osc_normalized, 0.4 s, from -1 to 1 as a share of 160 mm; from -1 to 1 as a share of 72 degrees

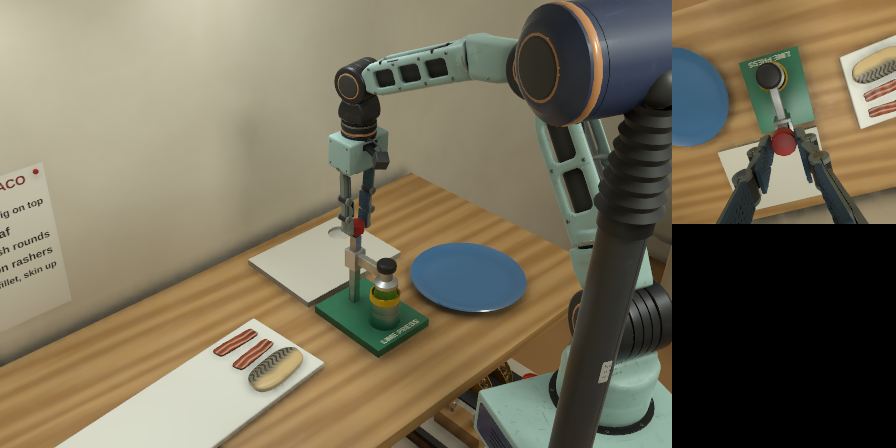R 544 193 210, 0 0 -100, -39 92 0, 30. Base. Camera -643 655 1025, 79 -28 -54, -33 -94 1

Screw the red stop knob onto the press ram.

[0.000, 0.000, -0.035, 0.000, 0.000, 0.000, 0.68, 0.000, 0.000, 0.000]
